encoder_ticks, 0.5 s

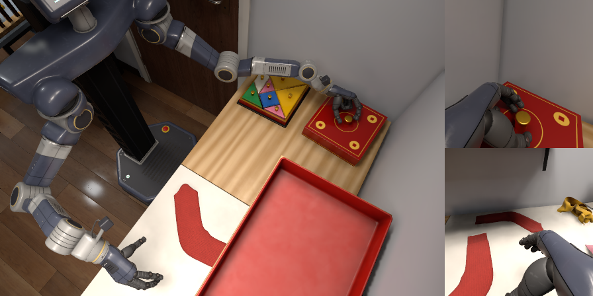R joints 88 63 -63 97 73 -69 38, 500 -421 930, 28 50 -82, 87 -50 0, 96, tips 15 -12 123, 21 106 124, 4 106 125, -13 107 122, -28 104 102. L joints 19 62 2 32 30 -36 19, 809 359 858, 56 -50 -66, -74 -65 -14, 42, tips 15 -18 124, 24 -75 126, 6 -76 125, -10 -40 66, -21 -39 60. Torso joints 470. Base. Camera 744 -362 1806, -26 35 -90, 85 53 -4
3050,2769,1335,3149,2877,1261,2483,96,15,-12,123,21,106,124,4,106,125,-13,107,122,-28,104,102,2265,2752,2070,2410,2394,1640,2266,42,15,-18,124,24,-75,126,6,-76,125,-10,-40,66,-21,-39,60,470,0,0,2048

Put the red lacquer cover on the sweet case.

3050,2768,1335,3149,2877,1261,2483,96,15,-12,123,21,106,124,4,106,125,-13,107,122,-28,104,102,2264,2753,2070,2405,2394,1645,2265,33,15,-23,124,24,-70,126,6,-71,125,-9,-40,66,-21,-39,60,470,0,0,2048
